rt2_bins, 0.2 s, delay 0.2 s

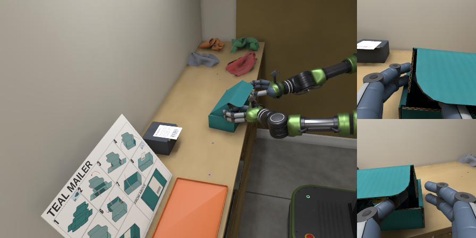R 499 -99 960, 98 -16 -15, -16 -99 0, 28, tips 0 -23 145, 12 22 146, -12 22 146. L 570 90 952, 98 -17 -14, -17 -99 0, 0, tips 0 -1 142, 12 -16 147, -12 -17 145. Base. Camera 388 1133 1674, 30 -76 -58, -95 -30 -10

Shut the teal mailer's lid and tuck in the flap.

0 128 128 128 128 128 128 198 128 128 128 128 128 128 128 128 128 128 128 128 128 128 128 255 128 128 128 128 128 128 128 128 128 128 128 128
